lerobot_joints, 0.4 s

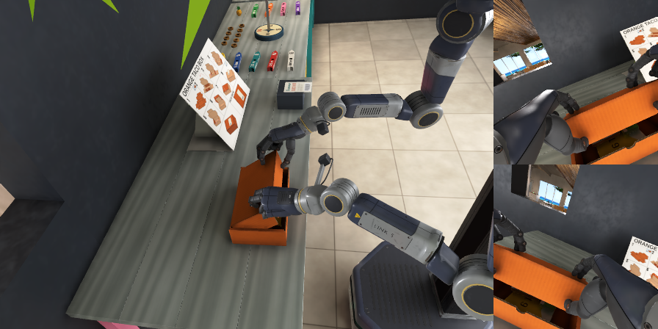R joints 36 10 -51 96 10 -43 19, 550 -78 141, 31 34 -89, 95 0 32, 48, tips 14 17 124, 23 79 125, 6 81 125, -10 40 63, -21 40 57. L joints 58 25 -86 96 8 -40 43, 549 86 141, 31 -34 -89, -95 -1 -33, 55, tips 15 -13 125, 24 -82 125, 6 -83 125, -10 -40 65, -21 -39 59. Torso joints 661. Base. Camera 453 648 874, 17 -69 -70, -98 -12 -12
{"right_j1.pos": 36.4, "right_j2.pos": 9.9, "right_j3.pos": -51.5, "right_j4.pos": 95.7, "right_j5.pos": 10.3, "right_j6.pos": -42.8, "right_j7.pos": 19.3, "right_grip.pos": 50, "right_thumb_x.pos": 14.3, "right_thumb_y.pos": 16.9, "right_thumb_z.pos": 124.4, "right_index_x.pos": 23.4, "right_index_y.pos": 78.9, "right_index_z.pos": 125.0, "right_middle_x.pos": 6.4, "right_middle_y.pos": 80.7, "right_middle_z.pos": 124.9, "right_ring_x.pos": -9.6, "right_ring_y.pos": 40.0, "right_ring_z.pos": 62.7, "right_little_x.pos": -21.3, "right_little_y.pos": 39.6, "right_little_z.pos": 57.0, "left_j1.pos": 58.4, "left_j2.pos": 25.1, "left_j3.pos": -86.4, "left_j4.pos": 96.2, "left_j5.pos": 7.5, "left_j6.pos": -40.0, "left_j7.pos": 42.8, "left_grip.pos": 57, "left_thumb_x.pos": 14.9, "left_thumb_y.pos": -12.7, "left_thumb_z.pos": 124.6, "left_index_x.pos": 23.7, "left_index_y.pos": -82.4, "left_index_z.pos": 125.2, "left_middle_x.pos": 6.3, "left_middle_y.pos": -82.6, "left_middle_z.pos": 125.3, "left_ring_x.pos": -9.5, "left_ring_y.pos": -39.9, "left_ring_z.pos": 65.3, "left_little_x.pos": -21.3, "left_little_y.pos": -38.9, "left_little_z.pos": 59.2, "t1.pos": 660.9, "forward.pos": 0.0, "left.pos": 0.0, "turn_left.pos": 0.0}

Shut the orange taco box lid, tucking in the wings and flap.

{"right_j1.pos": 40.7, "right_j2.pos": -0.6, "right_j3.pos": -51.3, "right_j4.pos": 93.5, "right_j5.pos": 10.9, "right_j6.pos": -28.4, "right_j7.pos": 6.8, "right_grip.pos": 31, "right_thumb_x.pos": 15.4, "right_thumb_y.pos": 23.2, "right_thumb_z.pos": 123.6, "right_index_x.pos": 23.4, "right_index_y.pos": 76.6, "right_index_z.pos": 125.0, "right_middle_x.pos": 6.5, "right_middle_y.pos": 76.5, "right_middle_z.pos": 124.9, "right_ring_x.pos": -9.6, "right_ring_y.pos": 40.1, "right_ring_z.pos": 63.6, "right_little_x.pos": -21.1, "right_little_y.pos": 39.5, "right_little_z.pos": 57.4, "left_j1.pos": 75.9, "left_j2.pos": 16.0, "left_j3.pos": -100.7, "left_j4.pos": 94.2, "left_j5.pos": -2.9, "left_j6.pos": -27.4, "left_j7.pos": 40.3, "left_grip.pos": 44, "left_thumb_x.pos": 14.9, "left_thumb_y.pos": -20.2, "left_thumb_z.pos": 123.6, "left_index_x.pos": 23.7, "left_index_y.pos": -78.2, "left_index_z.pos": 125.3, "left_middle_x.pos": 6.3, "left_middle_y.pos": -75.6, "left_middle_z.pos": 124.3, "left_ring_x.pos": -9.5, "left_ring_y.pos": -40.7, "left_ring_z.pos": 62.9, "left_little_x.pos": -21.4, "left_little_y.pos": -39.9, "left_little_z.pos": 57.0, "t1.pos": 660.6, "forward.pos": 0.0, "left.pos": 0.1, "turn_left.pos": 0.0}
